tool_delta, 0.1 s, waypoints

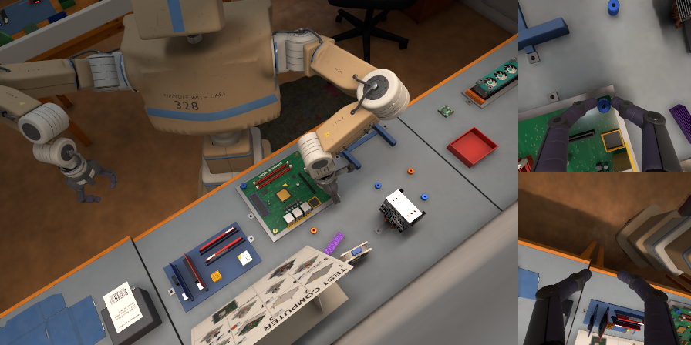R -530 874 420, 0 100 0, 66 -1 75, 38, tips 0 -28 146, 0 27 147. L 149 1024 463, 24 97 8, 31 1 -95, 19, tips 0 17 145, 0 -18 146. Base. Camera 1866, -7 88 47, 100 8 0

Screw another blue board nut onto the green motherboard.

R500500500500500499501t500500500i500500500 L505500502499483500501i500499500 B500500500
